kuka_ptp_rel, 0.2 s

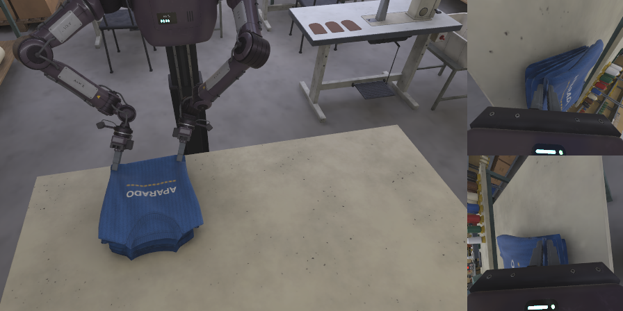R joints 67 50 -147 109 32 -73 10, 376 -312 81, 63 -35 -69, -73 0 -68, 8. L joints 73 0 -145 98 2 -62 59, 377 -68 81, 64 -35 -69, 73 0 68, 8. Torso joints 900. Base. Camera 1247 -9 1000, -67 12 -73, 18 98 -1

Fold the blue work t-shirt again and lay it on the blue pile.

R: PTP_REL {A1 -0.05, A2 -0.05, A3 -1.27, A4 0.44, A5 4.13, A6 -0.16, A7 -2.34}
R: GRIP(7.9)
L: PTP_REL {A1 0.23, A2 0.25, A3 0.28, A4 0.45, A5 -0.20, A6 -0.12, A7 -0.10}
L: GRIP(7.9)
SET_torso({t1 -2.3})
